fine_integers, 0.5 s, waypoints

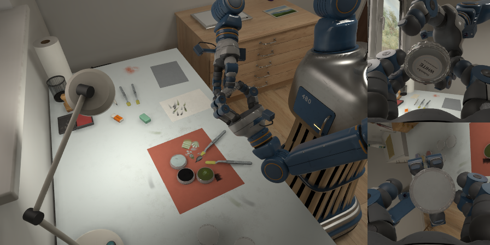R 574 34 1136, 35 69 -63, -15 -63 -76, 71, tips 0 -47 116, 15 46 118, -15 47 117. L 566 54 1115, 24 -77 59, -97 -25 6, 53, tips 0 38 116, 15 -38 117, -15 -38 117. Camera 870 535 1557, -23 -68 -69, -93 37 -5
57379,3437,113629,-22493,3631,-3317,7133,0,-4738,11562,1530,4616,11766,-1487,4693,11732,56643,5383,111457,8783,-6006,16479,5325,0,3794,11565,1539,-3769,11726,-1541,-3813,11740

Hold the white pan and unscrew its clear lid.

57490,3350,113436,-22637,4648,1121,7177,0,-4765,11563,1530,4651,11767,-1487,4656,11730,56657,5355,111470,8782,-6008,16476,3824,0,2749,11336,1361,-2888,11526,-1370,-2826,11539
